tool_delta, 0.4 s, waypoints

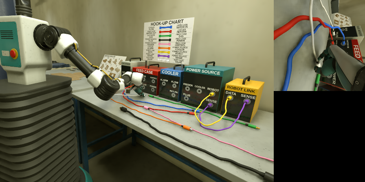R 47 360 1141, 53 77 36, -56 0 83, 12, tips 15 27 124, 15 66 126, 7 43 74, -10 40 67, -22 39 60. Base. Camera 377, 1 28 96, 100 -3 0

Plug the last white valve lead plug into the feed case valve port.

R500500500500500500490t500506500i501492500m500500500r500500499l501501500 B500500500
